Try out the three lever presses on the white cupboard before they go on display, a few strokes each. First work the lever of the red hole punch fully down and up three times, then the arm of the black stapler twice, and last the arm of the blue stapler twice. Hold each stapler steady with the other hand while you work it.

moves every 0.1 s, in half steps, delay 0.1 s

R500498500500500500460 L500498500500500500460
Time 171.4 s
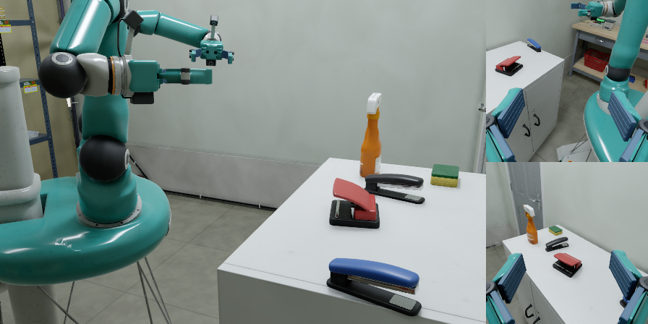C517 R481522458592507538539490408096e429487500 L477525598506518402401492492096e408498631

R514502492498504501460 L512506491504496501460
R535508478496512499460 L529518478509490504460
R558514470496518499460 L550530463514484505460
R576522467498522501460 L566542453520480505460
R582528473501524504460 L573548449521478507460
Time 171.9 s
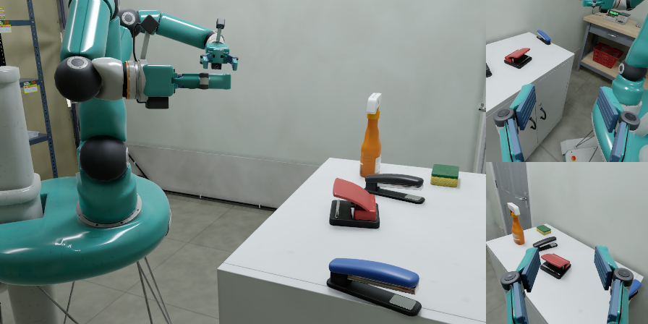C517 R493526452596508527528488405051e423487498 L488532591516529405402490481060e411498629

R580532480506522507460 L575548446521478507460
R578536489507520511463 L575548446521478507460
R578538497508518512500 L575546446520478505469
R576542506511518516500 L575546448520478505500
R574546513512516520500 L575546448520478505500
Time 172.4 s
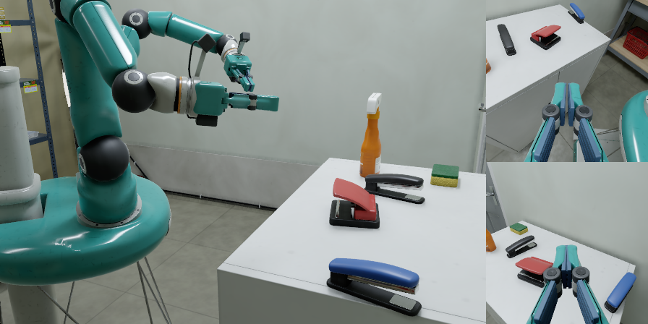C517 R515536450598516511512497401000e417488488 L508546576531547417409489460000e421499623

R574550521509514525500 L575548446520478505500
R574554529507512527500 L575548446518478505500
R571556539507512531500 L575548448518478505500
R567558548505510534500 L575546448520478505500
R561558556506508536500 L575546448522478504500
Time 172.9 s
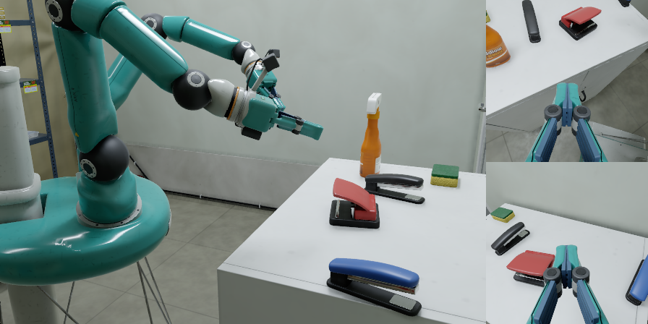C517 R535551459591541502500505400000e423490475 L529559562542562434419493442000e436504612

R556558559504508536500 L575546446522478506500
R548556562500508537500 L565540455518478505500
R542554563498506538500 L549528468513482503500
R535550567497504536500 L528514482509490502500
R529548569497504536500
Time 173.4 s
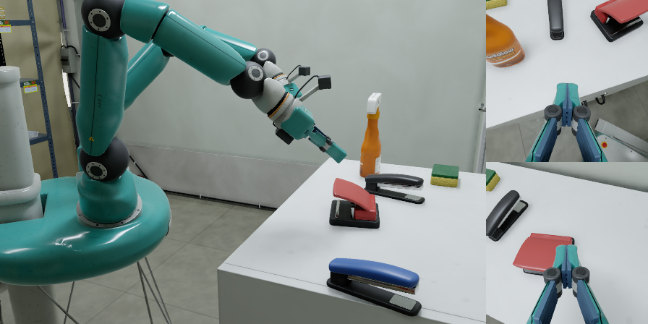C517 R548567476572570497492504400000e442494472 L544569551548573451429499430000e448512599

R523540560498504532500 L500498500502498499500
R513530548498502523500
R505516528497502513500
R501504510
hold
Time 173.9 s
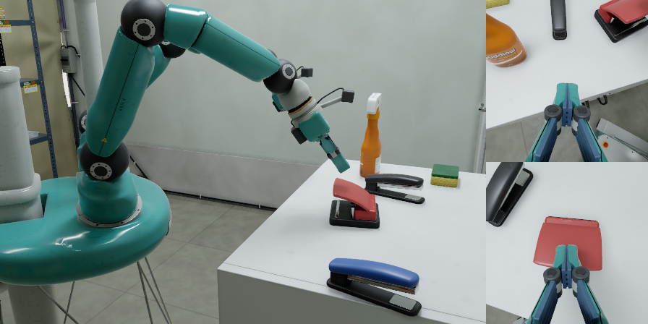C517 R552574487557582493489500401000e455498476 L544569551548573452430500429000e448512599

L498498499
hold
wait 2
R499496498 L498494499
hold
R499496498
